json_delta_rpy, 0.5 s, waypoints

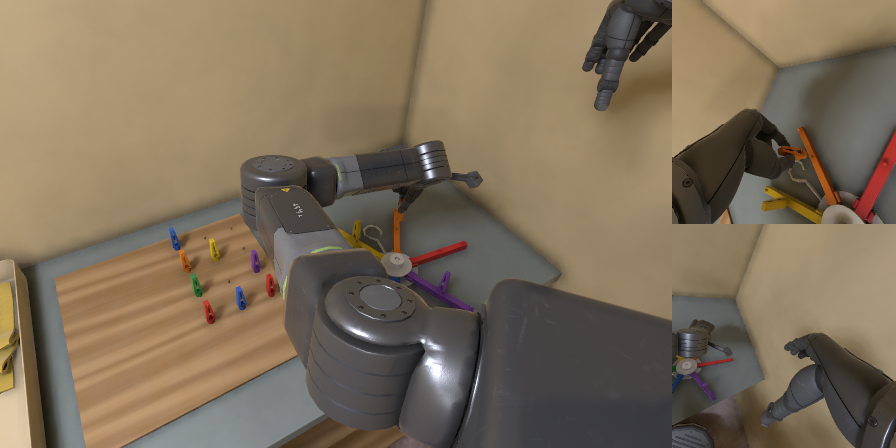R 436 44 505, -1 0 -100, 100 0 -1, 96, tips 15 -12 123, 21 106 124, 4 106 125, -13 107 122, -28 104 102. L 580 278 99, -2 17 -99, -96 -27 -2, 2, tips 15 -34 125, 16 -57 126, 7 -45 63, -10 -42 56, -22 -42 52. Base. Camera -176 200 741, 69 21 -69, 33 -94 4

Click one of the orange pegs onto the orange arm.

{"right": {"position": {"x": -0.7, "y": 1.1, "z": 0.2}, "rotation": {"roll": 0.2, "pitch": -0.2, "yaw": 0.1}}, "left": {"position": {"x": 1.0, "y": -1.3, "z": -15.6}, "rotation": {"roll": 0.0, "pitch": -0.1, "yaw": 0.1}, "grip": 0.00, "thumb": {"thumb_x": 0.8, "thumb_y": -11.5, "thumb_z": -4.0}, "index": {"index_x": 1.6, "index_y": 11.3, "index_z": -4.1}, "middle": {"middle_x": 0.0, "middle_y": 0.6, "middle_z": 0.5}, "ring": {"ring_x": 0.3, "ring_y": 0.1, "ring_z": 0.1}, "little": {"little_x": 0.7, "little_y": 0.9, "little_z": 0.6}}}
